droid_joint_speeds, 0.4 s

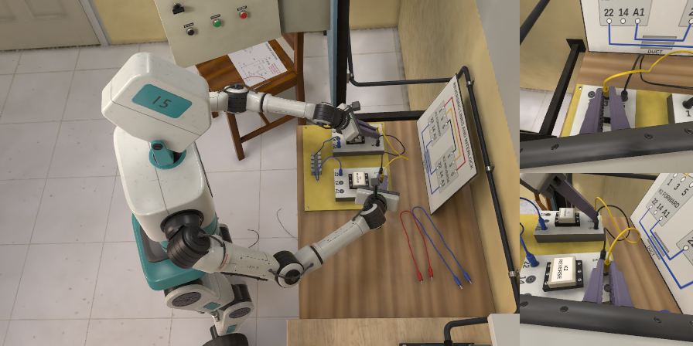R joints 45 14 -27 56 -108 54 -55, 692 -63 70, 47 70 -54, 83 -56 0, 10. L joints 59 14 -60 59 -153 54 41, 749 120 70, 70 -6 -71, -8 -100 0, 11. Torso joints 361. Base. Camera 168 -915 1708, 8 53 -84, 95 -31 -11

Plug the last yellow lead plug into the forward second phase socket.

[0.00, 0.00, 0.00, -0.01, 0.00, 0.00, 0.00, 1.00, 0.00, -0.01, 0.00, -0.01, 0.00, -0.01, 0.00, 1.00, -0.001, 0.000, 0.000, 0.000]
